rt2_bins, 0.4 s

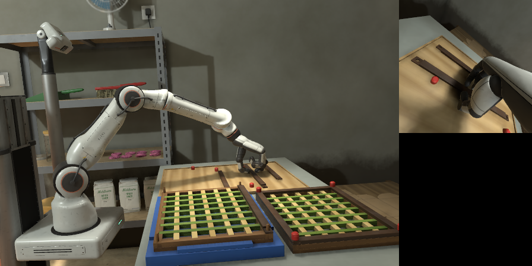R 744 341 770, 1 0 -100, 99 13 1, 7, tips 25 46 155, 25 87 157, 9 62 105, -14 57 94, -30 55 85. Base. Camera 593 -1077 1171, -6 99 -14, 100 5 -6

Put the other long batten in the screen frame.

0 128 128 128 128 128 128 253 128 128 127 128 126 127 128 127 125 128 128 125 128 128 126 128 128 128
